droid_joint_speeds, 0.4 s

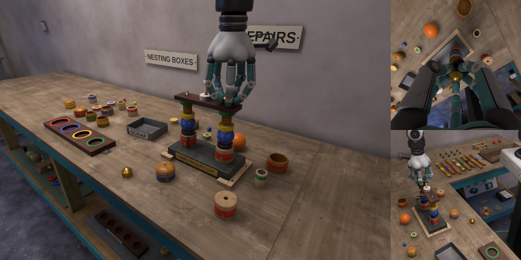R joints 6 32 97 0 51 166, 618 -57 219, 0 0 -100, -99 -14 0, 27, tips 0 -21 147, 21 -7 147, 13 18 147, -13 18 147, -21 -7 146. Torso joints 786. Base. Camera 232 -396 387, 57 69 -45, 77 -64 -1

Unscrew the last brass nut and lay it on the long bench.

[-0.01, 0.00, 0.00, -0.01, 0.01, -1.49, 0.94, 0.000, 0.002, 0.001, -0.003, 0.002, -0.001, 0.000, -0.003, -0.001, -0.001, 0.000, -0.001, 0.009, 0.005, 0.003, 0.000, 0.000, 0.000, 0.000]
